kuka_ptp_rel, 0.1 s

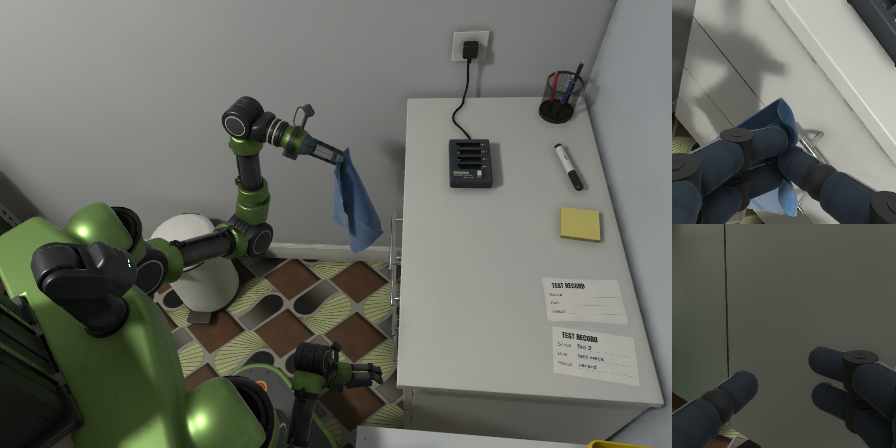R joints -38 -17 121 -12 -100 71, 399 -131 130, 65 -45 -62, 51 -35 79, 30, tips 0 -24 146, 12 23 147, -12 23 146. L joints 16 44 125 76 -102 130, 595 183 610, 64 -37 -68, -7 -90 43, 0, tips 0 6 143, 12 -7 145, -12 -7 145. Torso joints 231. Camera 147 -516 1480, 30 51 -81, 77 -62 -11

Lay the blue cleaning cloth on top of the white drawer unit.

R: PTP_REL {A1 -0.01, A2 0.01, A3 0.17, A4 -0.01, A5 -0.18, A6 -0.03}
R: GRIP(29.8)
SET_torso({t1 1.9})
